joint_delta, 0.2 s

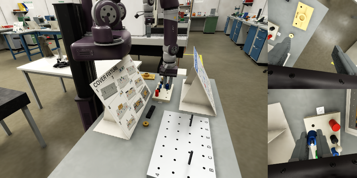R joints -19 37 52 86 -1 5 -50, 359 -84 105, 0 0 -100, -94 34 0, 21. L joints 33 5 21 129 -1 26 -32, 277 333 334, -1 0 -100, -1 100 0, 94. Torso joints 928. Base. Camera 174 -839 521, -2 87 -49, 100 0 -4

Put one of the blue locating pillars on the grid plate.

R542401494584500526458480 L499497504498499501502500 B500500500
